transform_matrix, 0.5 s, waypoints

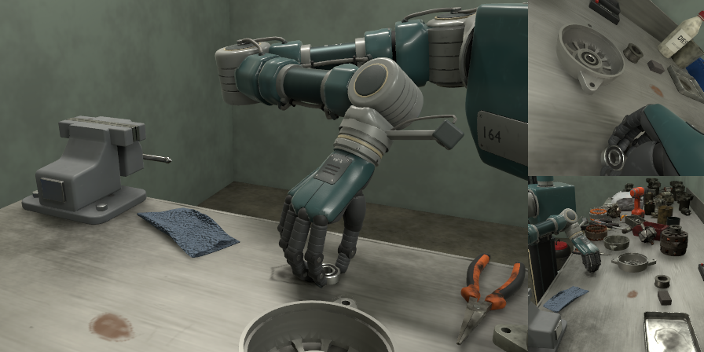R 368 19 14, 0 0 -100, 94 33 0, 26, tips 15 26 124, 21 67 125, 4 69 125, -13 64 121, -28 66 109. Camera 627 507 327, -32 -89 -33, -94 34 0
matrix: -0.335 0.942 -0.002 0.368 0.942 0.335 0.001 0.019 0.001 -0.001 -1.000 0.014; gripper: 0.026; thumb: 0.015 0.026 0.124; index: 0.021 0.067 0.125; middle: 0.004 0.069 0.125; ring: -0.013 0.064 0.121; little: -0.028 0.066 0.109

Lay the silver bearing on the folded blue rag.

matrix: -0.342 0.940 -0.003 0.374 0.940 0.342 0.005 0.011 0.006 -0.001 -1.000 0.031; gripper: 0.012; thumb: 0.017 0.041 0.120; index: 0.020 0.058 0.123; middle: 0.005 0.062 0.123; ring: -0.013 0.062 0.121; little: -0.028 0.065 0.109
